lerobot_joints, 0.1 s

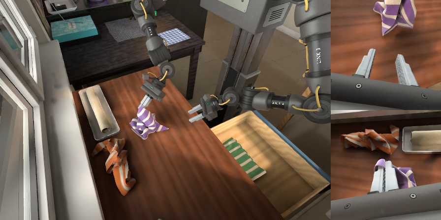R joints 66 1 -117 80 -16 -62 124, 595 47 957, 78 17 -61, 22 -97 1, 2. L joints 12 46 -77 114 24 -37 36, 392 175 903, 67 -38 -64, -50 -87 0, 41. Torso joints 940. Camera 783 602 1606, -32 -57 -76, -86 51 -1
{"right_j1.pos": 66.1, "right_j2.pos": 1.5, "right_j3.pos": -116.6, "right_j4.pos": 79.9, "right_j5.pos": -15.6, "right_j6.pos": -62.2, "right_j7.pos": 124.5, "right_grip.pos": 2, "left_j1.pos": 11.6, "left_j2.pos": 46.2, "left_j3.pos": -77.4, "left_j4.pos": 113.7, "left_j5.pos": 24.4, "left_j6.pos": -36.5, "left_j7.pos": 36.0, "left_grip.pos": 37, "t1.pos": 940.1}

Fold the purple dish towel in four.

{"right_j1.pos": 68.3, "right_j2.pos": 2.7, "right_j3.pos": -120.8, "right_j4.pos": 79.9, "right_j5.pos": -12.3, "right_j6.pos": -54.7, "right_j7.pos": 121.8, "right_grip.pos": 0, "left_j1.pos": 11.6, "left_j2.pos": 46.2, "left_j3.pos": -77.4, "left_j4.pos": 113.8, "left_j5.pos": 24.4, "left_j6.pos": -36.7, "left_j7.pos": 35.9, "left_grip.pos": 37, "t1.pos": 939.9}
